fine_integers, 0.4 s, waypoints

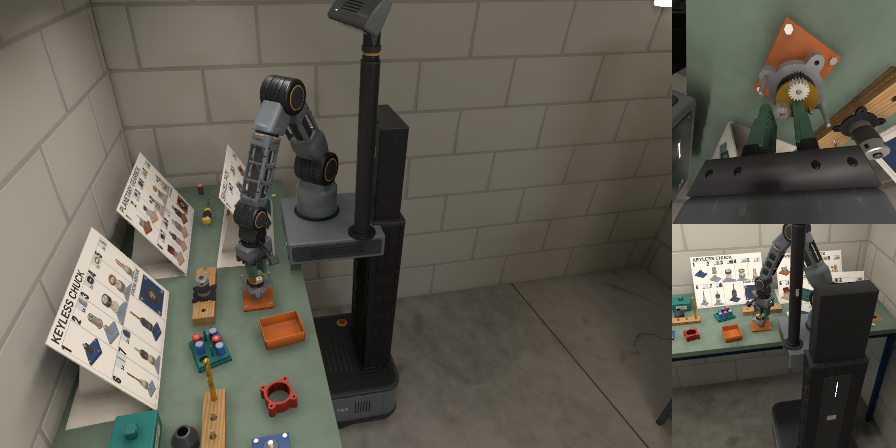R 281 250 92, 0 -1 -100, 75 66 -1, 23. Base. Camera 253 1312 915, -16 -83 -54, -98 19 1
28104,25003,9152,13008,28570,-120,2314,0,0,0

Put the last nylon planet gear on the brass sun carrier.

28102,25017,10242,13006,28572,-119,2084,-2,0,-2
